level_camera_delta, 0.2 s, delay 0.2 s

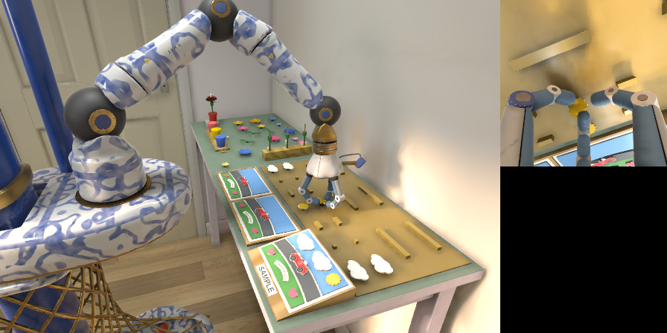R 187 458 691, 5 99 -9, -55 -5 -83, 25, tips 0 -22 132, 17 10 132, -17 10 131. Base. Camera 470, -1 44 90, 100 3 0

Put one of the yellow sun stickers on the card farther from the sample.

R500491500500500500499t500500500i500500499m500500501 B500500500
